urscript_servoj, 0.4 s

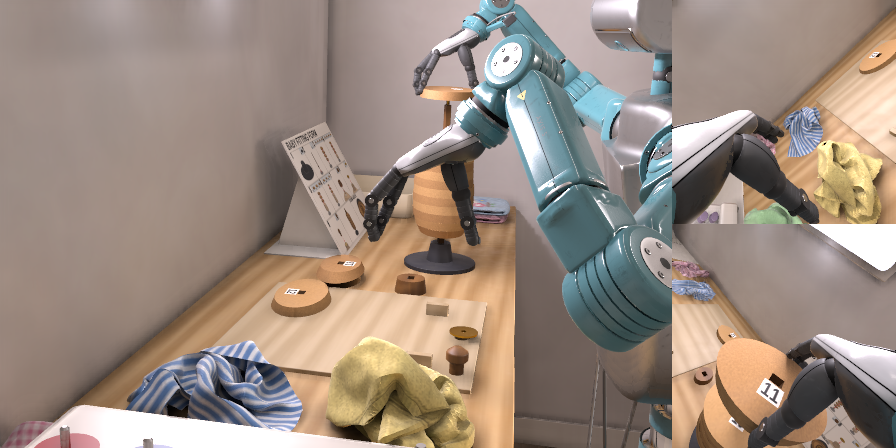R joints 107 78 -49 80 102 -100 -8, 456 -482 1168, -2 16 -99, 94 34 4, 96, tips 15 -15 122, 21 108 123, 4 108 125. L joints 56 66 -6 138 76 -109 49, 409 319 1052, 0 0 -100, -100 0 0, 96, tips 15 12 123, 21 -106 124, 4 -106 125. Torso joints 232. Base. Camera 313 1260 1289, 21 -95 -24, -98 -22 2
servoj([1.8641, 1.3630, -0.8553, 1.4001, 1.7780, -1.7414, -0.1433]) # right
rq_move(0) # right
set_thumb([0.015, -0.015, 0.122]) # right
set_index([0.021, 0.108, 0.123]) # right
set_middle([0.004, 0.108, 0.125]) # right
servoj([0.9831, 1.1583, -0.1124, 2.4062, 1.3183, -1.8974, 0.8470]) # left
rq_move(0) # left
set_thumb([0.015, 0.012, 0.123]) # left
set_index([0.021, -0.106, 0.124]) # left
set_middle([0.004, -0.106, 0.125]) # left
set_torso([0.232])
set_base([0.000, 0.000, 0.0000])

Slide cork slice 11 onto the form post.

servoj([1.7718, 1.4361, -0.8729, 1.4715, 1.8264, -1.6393, -0.1608]) # right
rq_move(8) # right
set_thumb([0.015, 0.005, 0.126]) # right
set_index([0.020, 0.094, 0.127]) # right
set_middle([0.005, 0.101, 0.126]) # right
